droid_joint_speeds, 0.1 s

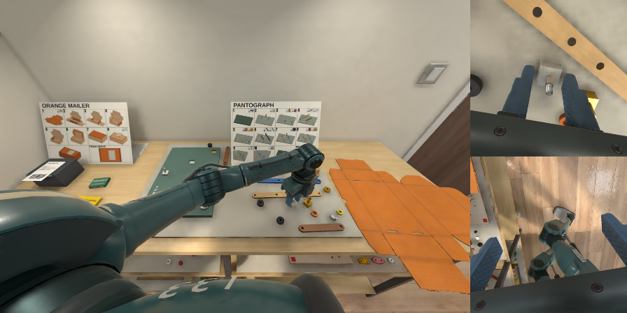R joints 86 109 -74 131 -81 98 -100, 247 -431 215, 0 0 -100, -84 -55 0, 110. L joints 60 -1 -62 63 50 -97 104, 518 -22 40, 1 -1 -100, 78 -63 1, 32. Torso joints 411. Base. Camera 108 34 531, 72 31 -63, 40 -92 0

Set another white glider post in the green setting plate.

[0.00, 0.00, 0.00, 0.00, 0.00, 0.00, 0.00, 0.00, -0.04, -0.01, -0.01, -0.05, -0.03, 0.06, -0.02, 0.71, 0.000, 0.000, 0.000, 0.00]
